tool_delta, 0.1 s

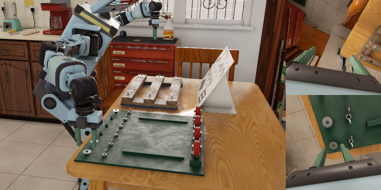R -192 523 964, 0 100 0, 98 0 -18, 46. L 89 319 2171, 0 100 0, 2 0 -100, 110. Base. Camera 1338, 1 33 94, 100 -2 0

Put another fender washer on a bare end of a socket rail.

R500500507500500500500 L500500500
